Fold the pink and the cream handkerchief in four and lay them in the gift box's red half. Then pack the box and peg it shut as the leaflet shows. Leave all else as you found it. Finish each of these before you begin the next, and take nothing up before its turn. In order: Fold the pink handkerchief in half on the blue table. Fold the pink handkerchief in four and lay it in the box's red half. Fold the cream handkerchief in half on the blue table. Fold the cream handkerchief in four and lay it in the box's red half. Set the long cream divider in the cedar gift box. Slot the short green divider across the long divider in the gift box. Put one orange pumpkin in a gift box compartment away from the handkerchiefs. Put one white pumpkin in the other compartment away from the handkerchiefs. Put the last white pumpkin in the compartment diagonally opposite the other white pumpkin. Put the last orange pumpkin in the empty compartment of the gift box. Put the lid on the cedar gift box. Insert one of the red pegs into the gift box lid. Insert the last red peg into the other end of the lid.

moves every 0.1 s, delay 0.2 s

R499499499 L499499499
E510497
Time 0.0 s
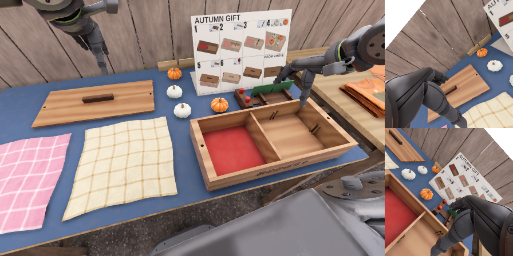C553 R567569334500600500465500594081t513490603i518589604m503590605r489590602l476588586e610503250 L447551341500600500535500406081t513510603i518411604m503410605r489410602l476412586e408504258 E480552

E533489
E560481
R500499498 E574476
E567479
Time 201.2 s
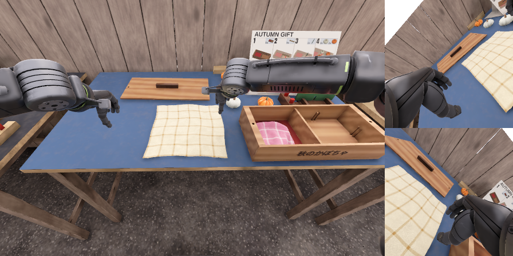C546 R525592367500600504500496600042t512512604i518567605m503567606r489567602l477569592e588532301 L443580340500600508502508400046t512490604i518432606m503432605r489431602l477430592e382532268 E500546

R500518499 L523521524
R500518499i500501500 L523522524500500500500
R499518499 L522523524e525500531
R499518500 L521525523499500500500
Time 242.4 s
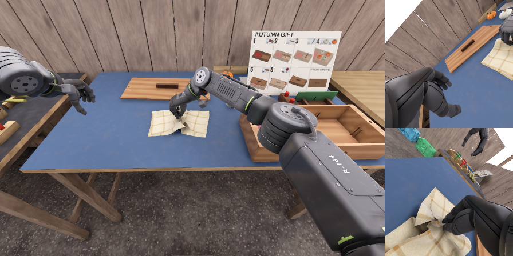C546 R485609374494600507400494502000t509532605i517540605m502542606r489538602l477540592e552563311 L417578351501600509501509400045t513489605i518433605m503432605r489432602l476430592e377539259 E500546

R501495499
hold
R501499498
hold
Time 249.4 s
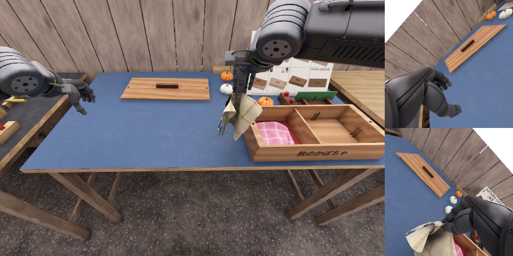C546 R532563348500600500495500600000t510532605i517541605m503541606r489538602l477540592e600517285 L417578351500600509501509400045t513489605i518433605m503432605r489432602l476430592e377539259 E500546

R501499498
hold
hold
hold
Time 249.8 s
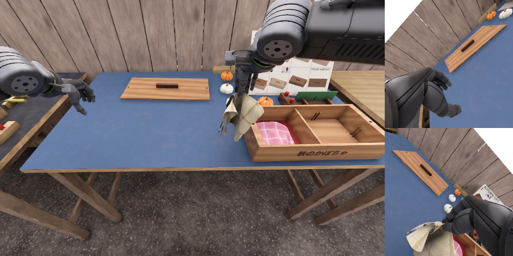C546 R533562347500600500497500600000t510532605i517541605m503541606r489538602l477540592e600516284 L417578351500600509501509400045t513489605i518433605m503432605r489432602l476430592e377539259 E500546

hold
R500500499
hold
hold
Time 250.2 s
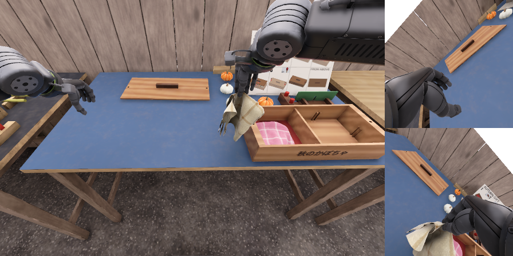C546 R533562347501600500497500600000t510532605i517541605m503541606r489538602l477540592e599516284 L417578351500600509501509400045t513489605i518433605m503432605r489432602l476430592e377539259 E500546

hold
hold
hold
hold
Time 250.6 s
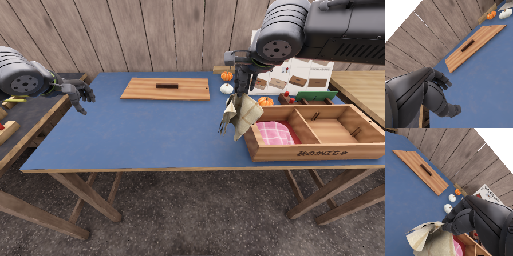C546 R533563347501600500497500600000t510532605i517541605m503541606r489538602l477540592e599516284 L417578351500600509501509400045t513489605i518433605m503432605r489432602l476430592e377539259 E500546

hold
R502499498
R502498497
R503497494
R504496492
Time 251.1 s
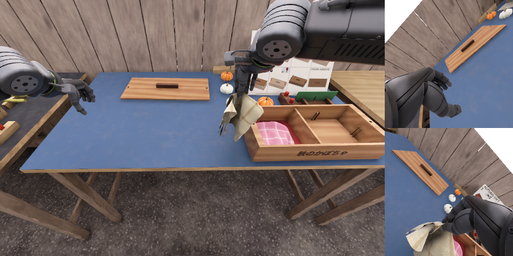C546 R533563347501600500497500600000t510532605i517541605m503541606r489538602l477540592e600516284 L417578351500600509501509400045t513489605i518433605m503432605r489432602l476430592e377539259 E500546

R506495490e506497492
R507494488e506494489
R508493485e507491485
R510492483e509493484
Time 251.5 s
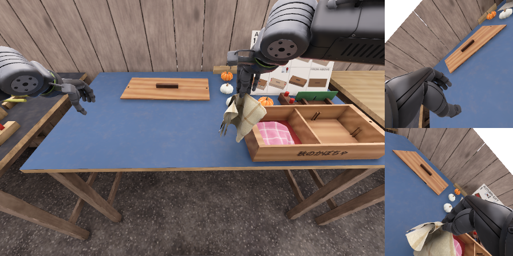C546 R535561344500600500497500600000t510532605i517541605m503541606r489538602l477540592e602515282 L417578351501600509501509400045t513489605i518433605m503432605r489432602l476430592e377539259 E500546

R512492481e512497484
R514491480e514501484
R517491479e516503482
R518492479e516501479
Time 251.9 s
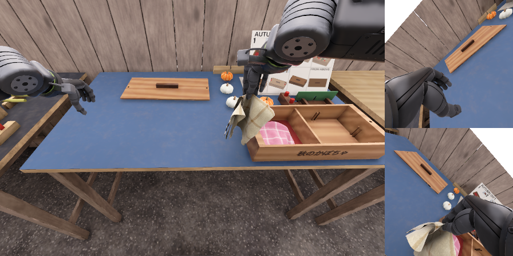C546 R538559339500600500497500600000t510532605i517541605m503541606r489538602l477540592e605513276 L417578351501600509501509400045t513489605i518433605m503432605r489432602l476430592e377539259 E500546

R520493479500500500500e516500476
R522494479e517503475
R524495480e519509476
R525497481e520515478
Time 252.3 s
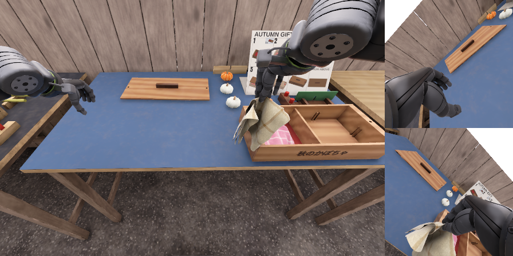C546 R544556332500600500497500600000t510532605i517541605m503541606r489538602l477540592e611514268 L417578351501600509501509400045t513489605i518433605m503432605r489432602l476430592e377539259 E500546

R527499483e520518479
R527501484
R527503485
R527505486
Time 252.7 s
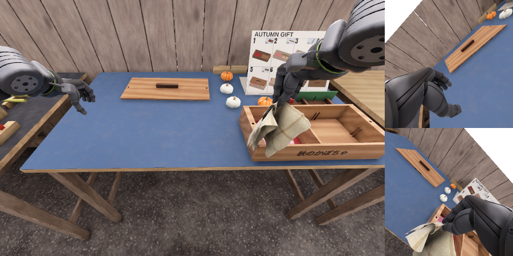C546 R553555326500600500497500600000t510532605i517541605m503541606r489538602l477540592e619520260 L417578351501600509501509400045t513489605i518433605m503432605r489432602l476430592e377539260 E500546

R527507487500500500500
R527510488
R526513489
R525515490
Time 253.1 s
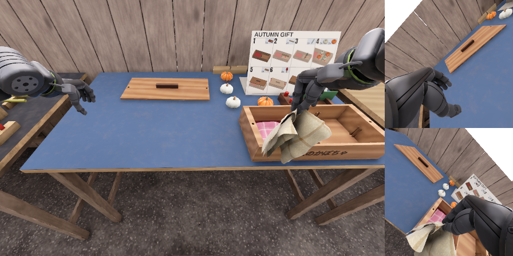C546 R563558321500600501497499600000t510532605i517541605m503541606r489538602l477540592e625530253 L417578351501600509501509400045t513489605i518433605m503432605r489432602l476430592e377539260 E500546

R524518492
R522520494
R521522496
R520523498
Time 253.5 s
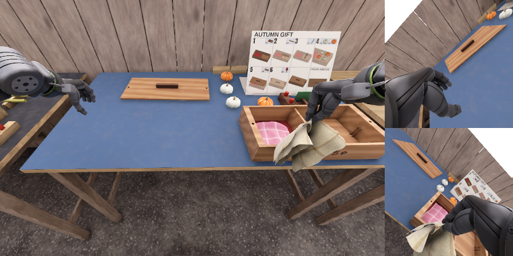C546 R575563320500600501497499600000t510532605i517541605m503541606r489538602l477540592e632542248 L421578353501600509501509400045t513489605i518433605m503432605r489432602l476430592e380539262 E500546

R518524502
R516524506
R513523512
R509522516
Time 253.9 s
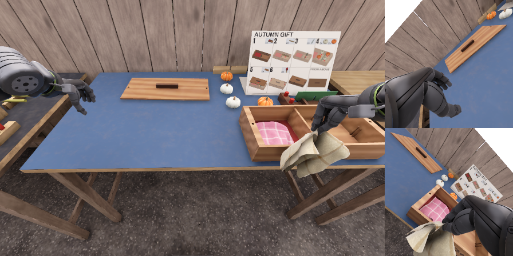C546 R582572320500600500497500600000t510532605i517541605m503541606r489538602l477540592e633550244 L421578353500600509501509400045t513489605i518433605m503432605r489432602l476430592e380539262 E500546

R505519520
R502517523
R500516524
R499516525
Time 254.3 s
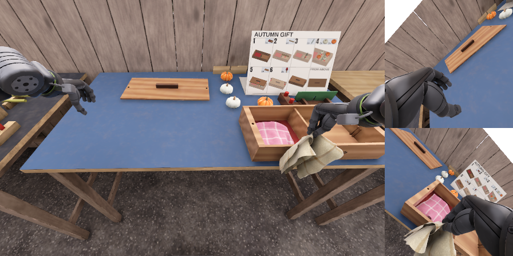C546 R585580326500600500497500600000t510532605i517541605m503541606r489538602l477540592e633549246 L421578354500600509501509400045t513489605i518433605m503432605r489432602l476430592e380539262 E500546

R499516524e496491520
R499515523e495495521
R499515522e496495518
R499514521
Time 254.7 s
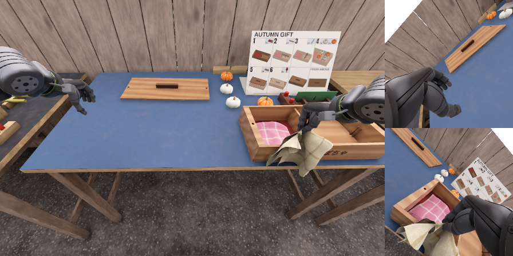C546 R585585335500600500497500600000t510532605i517541605m503541606r489538602l477540592e632545253 L421578353500600509501509400045t513489605i518433605m503432605r489432602l476430592e380539262 E500546

R499512520
R499511517
R500510515
R500509513
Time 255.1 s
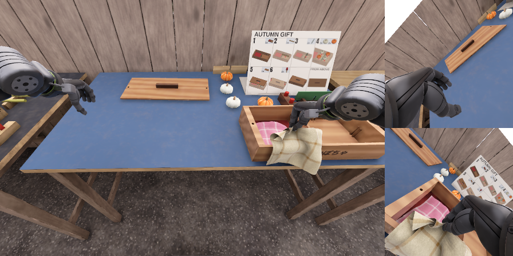C546 R584590343500600500497500600000t510532605i517541605m503541606r489538602l477540592e630543259 L421578353500600509501509400045t513489605i518433605m503432605r489432602l476430592e380539262 E500546

R500507511
R499506508
R499504506
R500502503
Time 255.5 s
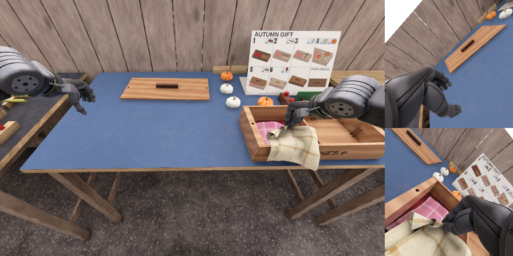C546 R584594348500600500497500600000t510532605i517541605m503541606r489538602l477540592e628542263 L421578353500600509501509400045t513489605i518433605m503432605r489432602l476430592e380539262 E500546

R500501501
hold
hold
hold
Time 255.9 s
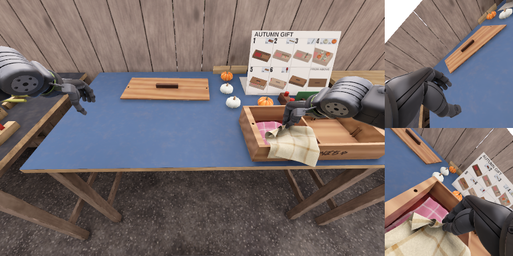C546 R580595347500600500497500600000t510532605i517541605m503541606r489538602l477540592e625542262 L417578351500600509501509400045t513489605i518433605m503432605r489432602l476430592e377539259 E500546

hold
hold
hold
hold
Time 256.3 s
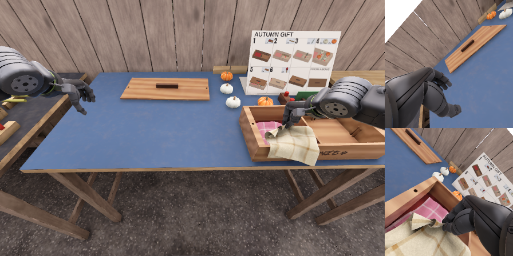C546 R584595349500600500497500600000t510532605i517541605m503541606r489538602l477540592e628542264 L421578353500600509501509400045t513489605i518433605m503432605r489432602l476430592e380539262 E500546

R500499500
R500500501
R500501502
R500502504
R499502505
R499502505500501500500
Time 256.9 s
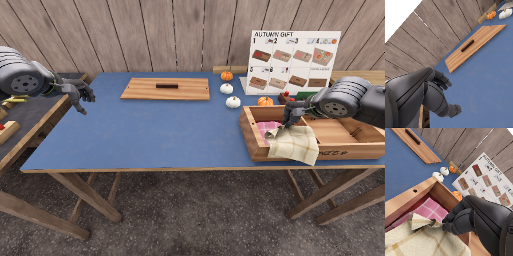C546 R584595350500600500497500600000t510532605i517541605m503541606r489538602l477540592e628542265 L421578353500600509501509400045t513489605i518433605m503432605r489432602l476430592e380539262 E500546

R499502505499501500500
R500503505
R499503506
R499503506
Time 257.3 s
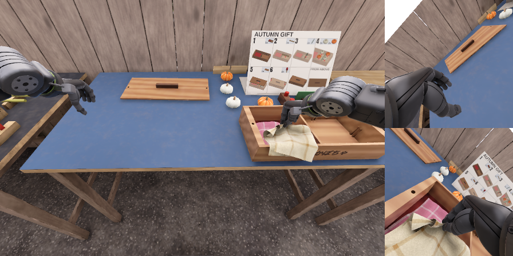C546 R584596352500600500498500600000t510532605i517541605m503541606r489538602l477540592e627541267 L421578353500600509501509400045t513489605i518433605m503432605r489432602l476430592e380539262 E500546

R499502506
R499502505
R499502505
R500502505499500500500
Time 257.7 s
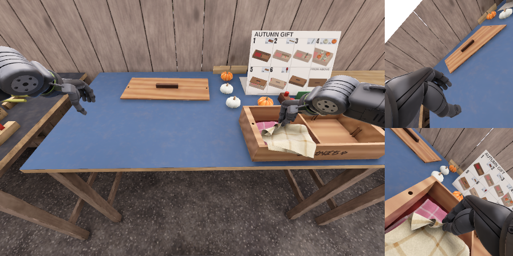C546 R584597355500600499498501600000t510532605i517541605m503541606r489538602l477540592e626541269 L421578353500600509501509400045t513489605i518433605m503432605r489432602l476430592e380539262 E500546

R500502505
R499502505
R499502506
R499502506500500500500
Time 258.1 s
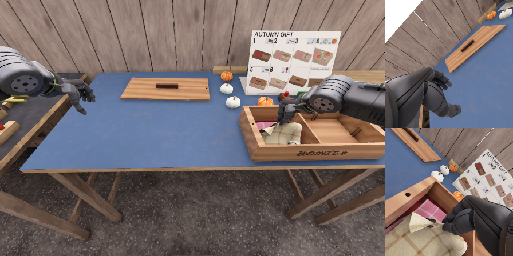C546 R583598357500600498498502600000t510532605i517541605m503541606r489538602l477540592e624541271 L421578353500600509501509400045t513489605i518433605m503432605r489432602l476430592e380539262 E500546

R500502506
R500502505
R499502505499500500500
R499502505e494496509
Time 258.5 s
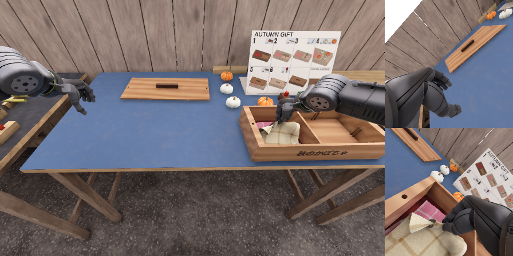C546 R579599357500600498497502600000t510532605i517541605m503541606r489538602l477540592e620540272 L417578351500600509501509400045t513489605i518433605m503432605r489432602l476430592e377539259 E500546

R499501506
R500501506
R499501506
R500502506
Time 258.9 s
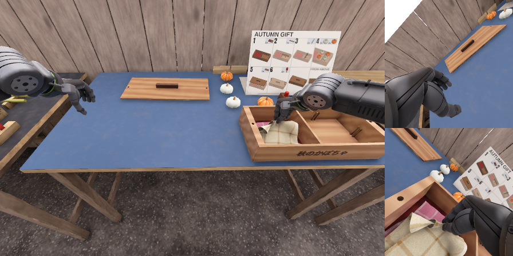C546 R583600361500600497498503600000t510532605i517541605m503541606r489538602l477540592e622539276 L421578353500600509501509400045t513489605i518433605m503432605r489432602l476430592e380539262 E500546

R500501506499500500500
R500501506
R499501506
R499501506
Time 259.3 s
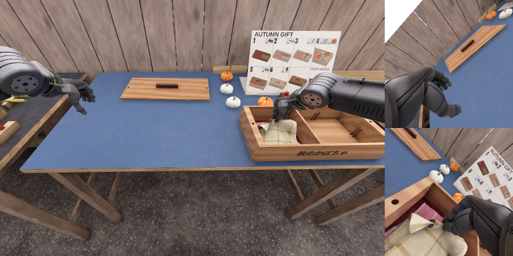C546 R583601364500600496498504600000t510532605i517541605m503541606r489538602l477540592e620539278 L421578353500600509501509400045t513489605i518433605m503432605r489432602l476430592e380539262 E500546

R500500506
R500500506500500500500
R500500506
R500501506
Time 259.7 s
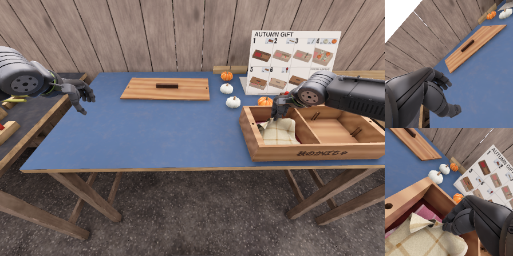C546 R579601365500600495497505600000t510532605i517541605m503541606r489538602l477540592e615539279 L417578351500600509501509400045t513489605i518433605m503432605r489432602l476430592e377539259 E500546

R499501505499500500500
R500501506
R500502505
R500504503
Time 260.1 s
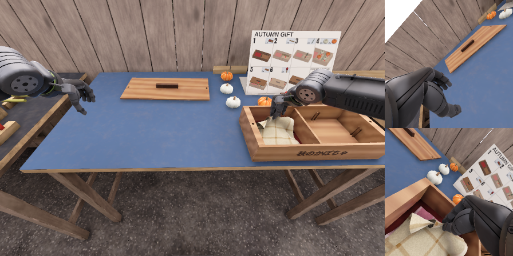C546 R578602367500600495497505600000t510532605i517541605m503541606r489538602l477540592e614539281 L417578351500600509501509400045t513489605i518433605m503432605r489432602l476430592e377539259 E500546

R500505501
R500506500500500500500
R500506499
R500506498499500500500
